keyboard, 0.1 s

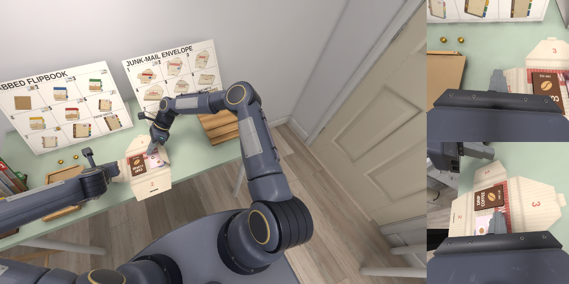R -278 680 417, -49 71 -50, -38 35 86, 0. L -433 669 341, -36 71 61, 91 13 39, 0. Base. Camera 702, 0 82 57, 100 0 0

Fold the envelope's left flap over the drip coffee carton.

L> f5
